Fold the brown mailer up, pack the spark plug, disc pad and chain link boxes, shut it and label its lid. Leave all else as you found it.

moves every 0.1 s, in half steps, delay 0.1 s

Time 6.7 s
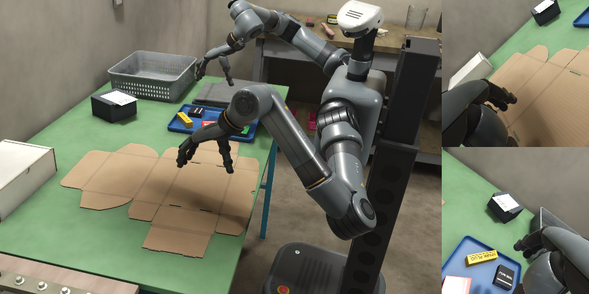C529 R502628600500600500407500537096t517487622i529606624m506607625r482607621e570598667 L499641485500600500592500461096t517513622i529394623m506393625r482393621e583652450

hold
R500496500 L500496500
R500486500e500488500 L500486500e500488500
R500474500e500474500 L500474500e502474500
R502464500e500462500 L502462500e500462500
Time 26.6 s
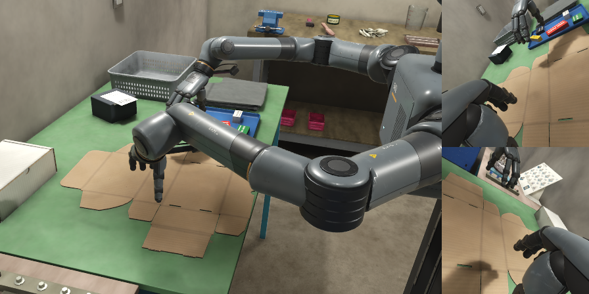C529 R483640550493599492436489424096t517487622i529606623m506607625r482607621e588595590 L467640462496599510534510406096t517513622i529394623m506393625r482393621e546587380

Li500501500m500553475r505554485
Lm500552454r505560459
Lm500532457r502540447
hold
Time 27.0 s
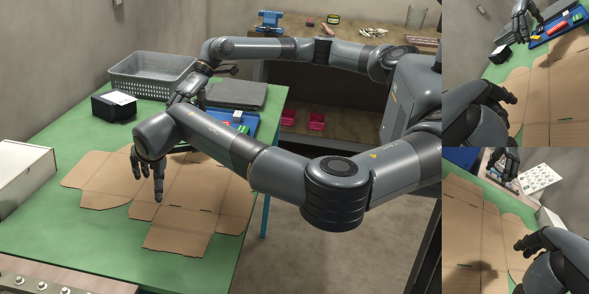C529 R483640550493599492436489424096t517487622i529606623m506607625r482607621e588595590 L467641462496599510534510406073t517513622i529395624m506452591r487454595e546587380

Lm500501492
Lm500500498r500500495
Lr500500498
Rm500492500r500498500
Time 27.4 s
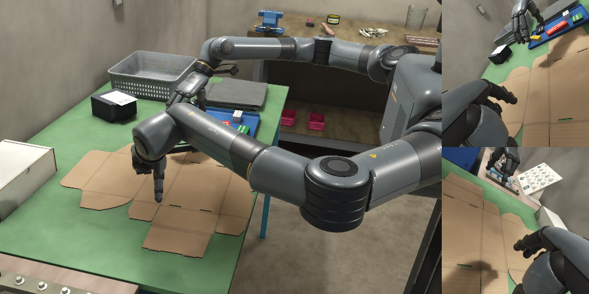C529 R483640550493599492436489424096t517487622i529606623m506607625r482607621e588595590 L467641462496599510534510406071t517513622i529395623m506456575r487460567e546588380

Rm500470495r502475501
Ri500499500m500447475r505445485
Rm500448454r505441460
Rm500468457r502460446
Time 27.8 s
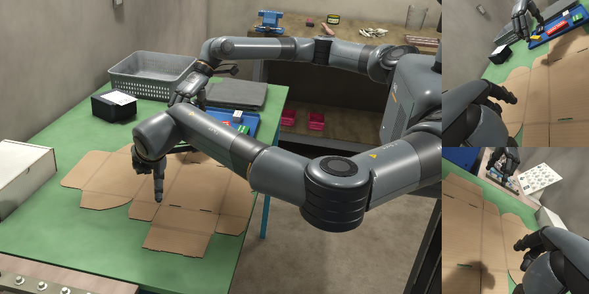C529 R483640550493599492436489424080t517487622i529605624m506564611r486566616e588595590 L467641462496599510534510406071t517513622i529395623m506456575r487460567e546588380

Rr501485464
Rm500499492r500497486
Rm500500498r500500495
R498504500t500503501i499492502m500500499r500501496 L498502498t500497501i499508502
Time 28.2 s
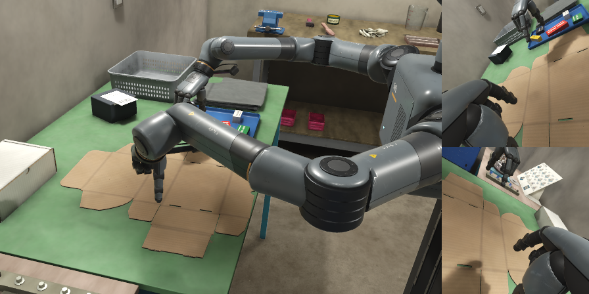C529 R483640550493599492436489424071t517487622i529605624m506544575r487539570e588595590 L467641462496599510534510406071t517513622i529395623m506456575r487460567e546587380

R492518501t500508502i499486502 L490516495t500492502i499514502
R486532503t500511501i499485498 L483532491t500488501i499516498
R482538503502500498500t500510501i499489495 L479538490498500500500t500490501i499511495
R482538503t500510498i500490489 L479538490t500490498i499510489
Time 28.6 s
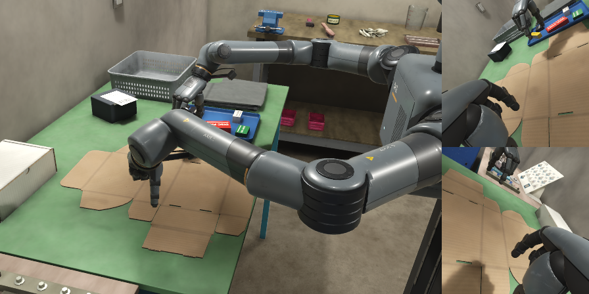C529 R481645551493599492436490424054t517496624i527589624m506544575r487540567e586597588 L465645460497599510534510406053t517503624i527411624m506456575r487460567e545590381

R482536503t500511492i499490486 L481536491t500490492i499510486
R484538501t500512486i500496493 L481536491t500488486i500504493
R484538501502500500500t500510486i500497494 L479536490498500500500t500490486i500503494
R484538503t500505500i500496499m500500499r500500499 L479536488t500495500i500504499m500500499r500500499
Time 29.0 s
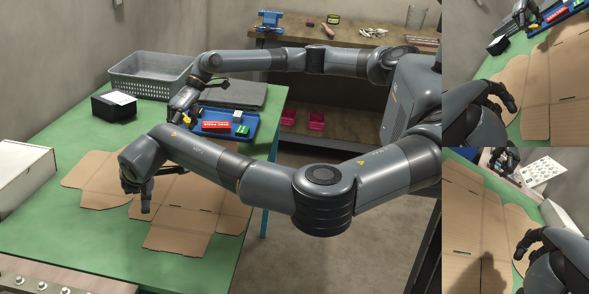C529 R477655551494600493436491424033t517512611i527579611m506544575r487540567e581602583 L460654458497600508534509406033t517488611i527421611m506456575r487460567e542595386

R482536503t500499501i500498498m500499500r500500499 L481536491t500501501i500502498
R484534503502502498500t500502499i500499500m500499500 L483536491t500498499i500501500e490514521
R490528501t501508494i500495498m500500498r500500498 L486532493498500500500t501492494i500505498m500500498r500500498e493510520
R494522500500500500500t500502495i500501499m500501500r500500501 L492526495t500498495i500499499m500500501r500500501e495510514
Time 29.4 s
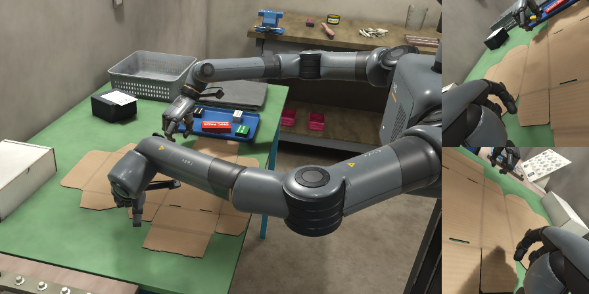C529 R474662552495600494435492424029t517514612i527577609m506543575r487540566e578604580 L456661456497600508534508406029t517486612i527424609m506456574r487460566e541598390

R498520502i500502500 L496520498i500498500r500500501
R500516502 L498516498500500500500
R500516500m500500501 L500514500
R500514500 L500516500
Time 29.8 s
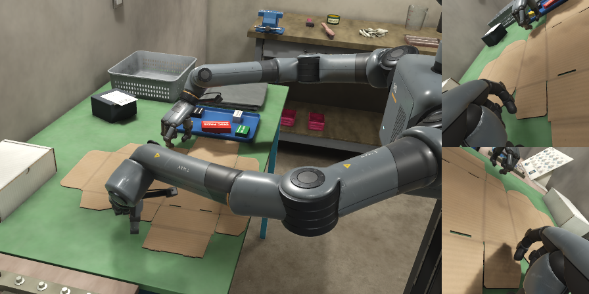C529 R473666552495600494435492424029t517516608i527577609m506544575r487540567e577606578 L455666456497600507533508406028t517484608i527423609m506456575r487460567e540600392

R500514500 L500514500
R500512500 L500512500
R500510500 L500512500
R500510498 L502510500
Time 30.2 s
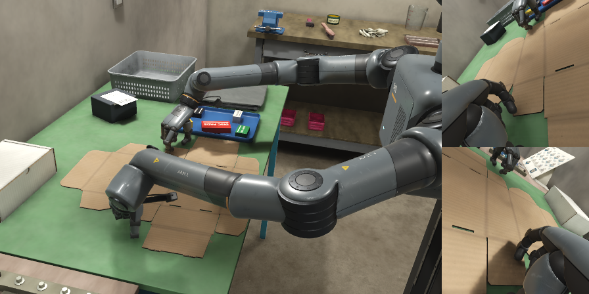C529 R473669552495600494435492424029t517515608i527578609m506544575r487540567e576608577 L455669456497600507533508406029t517485608i527423609m506456575r487460567e540602393

R502510498 L502508500
R502508500 L500508500
hold
hold
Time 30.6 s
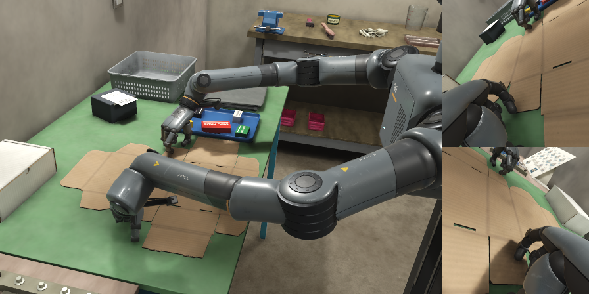C529 R473670551495600494435492424029t517516608i527578609m506544575r487540567e576609576 L455671456497600507533508406029t517485608i527423609m506456575r487460567e540603394

L500502502
L500504500
Rt500499501 L500508500
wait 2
R500502502t501498501 L500498500
R500498500 L500488500t500501501
hold
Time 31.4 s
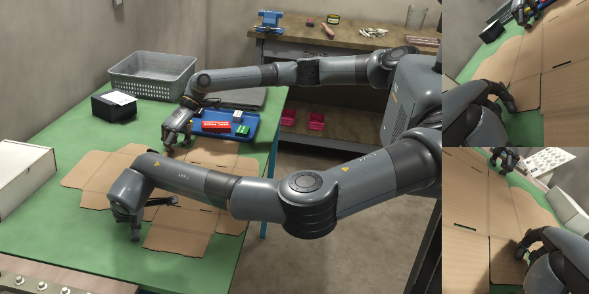C529 R473670552495600494435492424029t517516608i527578609m506544575r487540567e576608577 L455671455497600507533507406029t517485608i527423609m506456575r487460567e540603393

R500500496
R499502488t500499500 L500500500
R497502482 L498502500
R495502480
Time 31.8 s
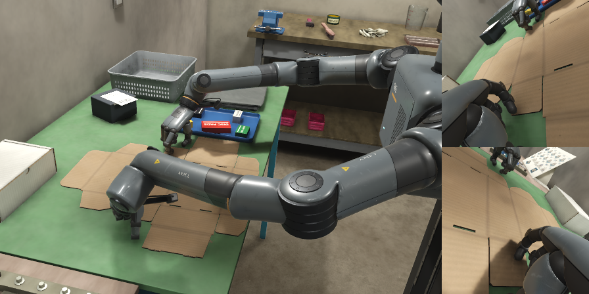C529 R473670550495600494435492424030t518514608i527578609m506544575r487540567e576609576 L455669456497600507533508406029t517485608i527423609m506456575r487460567e540602393

R495504482 L500504500
R497504482
R497504480t500501500 L500502498
R495506480 L500502498
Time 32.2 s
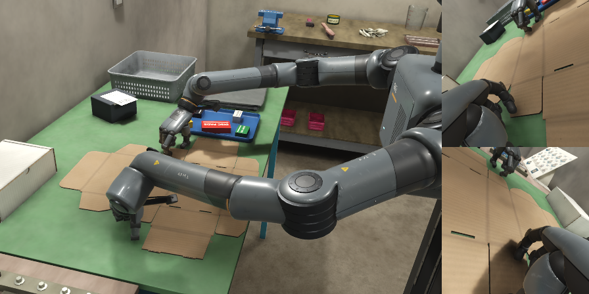C529 R472670547495600494435492424030t517514608i527578609m506544575r487540567e575609575 L455670456497600507533508406029t517485608i527423609m506456575r487460567e540603393

R495506480 L500504500
R495504480 L500506502
R495504480 L500508504
R495504482 L501506508t500500499
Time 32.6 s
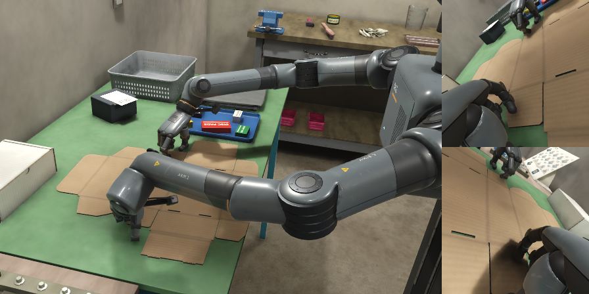C529 R471670542495600494435492424029t517515608i527578609m506544575r487540567e574609574 L455671456497600507533508406029t517485608i527423609m506456575r487460567e540603394

R497504482e496496498 L501506512
R497504488 L501504516
R499504492 L501504514
R499504492 L503504512
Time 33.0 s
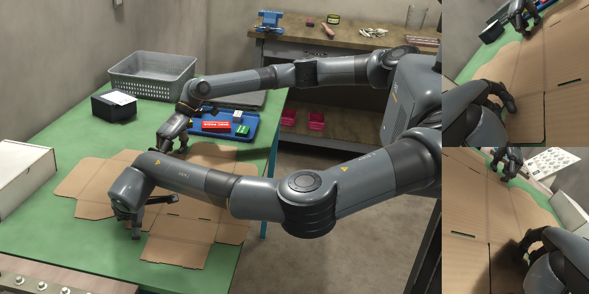C529 R471670539495600494435492424029t517515608i527578609m506544575r487540567e573608573 L456671458497600507533508406029t517485608i527423609m506456575r487460567e540603394

R499504492 L501502510
Rt501501500 L501502510
Lt502499500
R498504494
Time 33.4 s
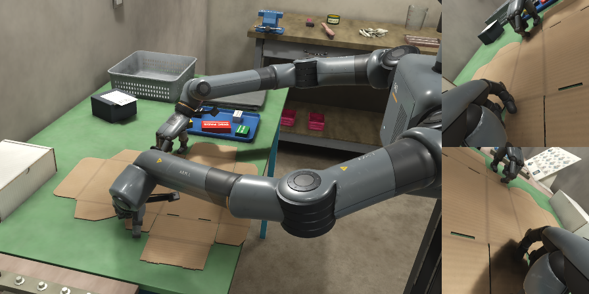C529 R471670538495600494435493424030t516514608i527578609m506544575r487540567e573608573 L456671459497600507533507406030t516486608i527423609m506456575r487460567e540603395

Lt503498500
R496504494500500500500
R497500492502500498500t502502500 L501500510498500498500t504497499
R497496490506500494500 L501498512492500495500
R495494488511500491500t502503499 L501494514486500495500
R495490486515500487500t503503498 L503490516480500493500
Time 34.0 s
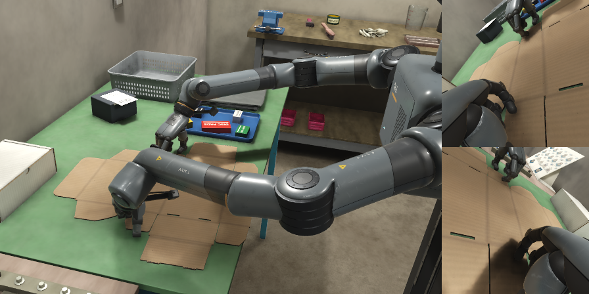C529 R470670538498600499435498424031t516514609i527577609m506544575r487540567e571607571 L456671459499600502533502406030t517486609i527423609m506456575r487460567e539602397

R497486484515500487500 L503488518480500493500e486474533
R497484482511500489500t503504497 L503484518486500495500t504496498
R497476480496502502500t504504497 L505474520504500500500t504496497
R498468478483502515500t504505497 L506466523522498506500t504495497
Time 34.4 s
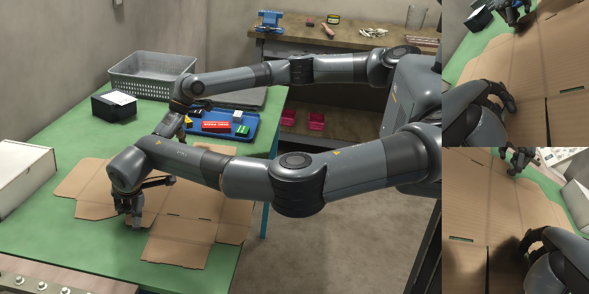C529 R470667538506599508436510424031t516513609i527578609m506544575r487540567e568604569 L456668460503599490533490406031t516487609i527423609m506456575r487460567e537598400

R498462474474500520500 L508464527531498510500t504495496
R498464470472500522500t505505496 L510466529533500510500t504494496
R496472466474500520500 L510472533533500510500
R494480470474500520500 L506478530531500508500
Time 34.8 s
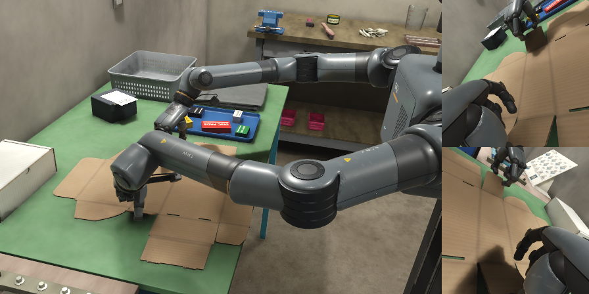C529 R470658534491599491436487425027t517517607i527578609m506544575r487540567e575606576 L457659463495599512533513406027t518482607i527423609m506456575r487460567e541599391

R494484470477500518500t504501499e521516516 L506484530528500508500t503500499
R494488472481500517500t502499500 L504488526524498508500t502502500
R494482472483500513500t500498500 L506484527520498507500t500503500
R496486470487502509500t499497500 L508486531516500505500t499503501e504506498
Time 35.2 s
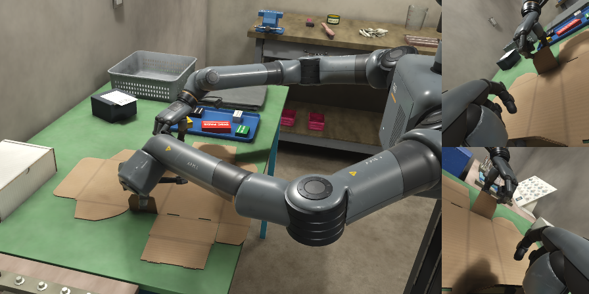C529 R468654527479595476439468428025t521519606i527578609m506544575r487540567e578609578 L458655470489595530532532411025t521481606i527423609m506456575r487460567e543603387

R496498466494502506500t499497500 L510498535t498504501
R495512464t498497500 L505510536
R492522465502500500500t498497500 L506522534t498503500
R492528469504500498500t498497500 L506528532496500500500
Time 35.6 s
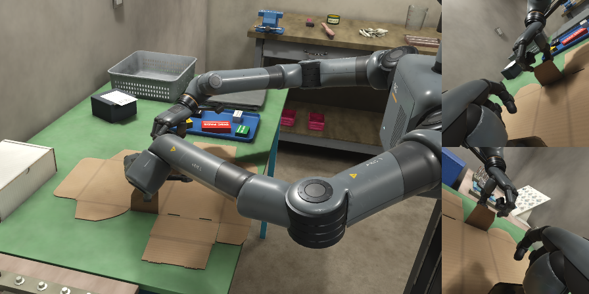C529 R468654520476593472439463430027t519517607i527578609m506544575r487540567e577611577 L459654477488593535531537412028t519484608i527423609m506456575r487460567e542603389

R494532470506500494500 L504534528492500497500
R494538473509500491500t499498500 L504538528488500495500
R493542481513500489500 L502542522484500495500
R495540490515500487500 L501540514482500495500
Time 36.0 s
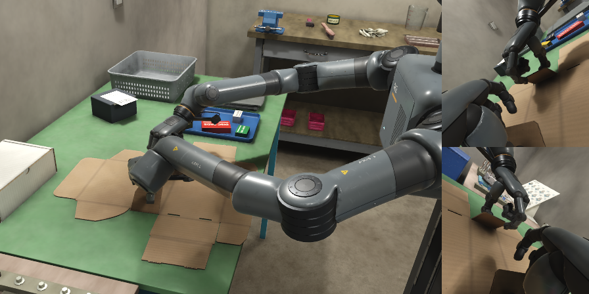C529 R466661514480595476438469428029t517515608i527578609m506544575r487540567e573612571 L460661483490595530531532410029t517485608i527423609m506456575r487460567e540605395

R498530494511500491500 L500530506486500495500
R498518496506500496500 L500520504492500497500t499501500
R500510498 L502510502
R500502500 L502502502498500500500
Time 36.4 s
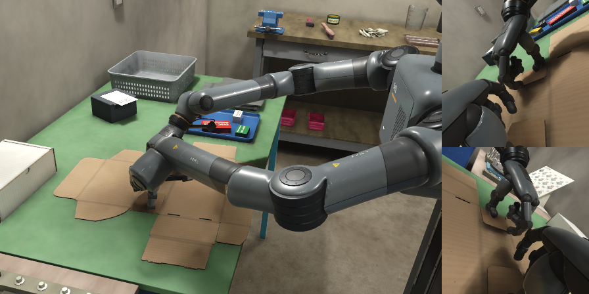C529 R466667512486598484436479426030t517515608i527578609m506544575r487540567e570612567 L460668485493598520532521408029t517485608i527423609m506456575r487460567e538605401

R500478502502500496500e495480508 L498478498496500498500e496474498
R500448504506500494500e493462512 L498446496492500497500
R503420512509500493500e495450516 L499418488490500497500
R513412521509500493500 L504412474488500497500t501500500
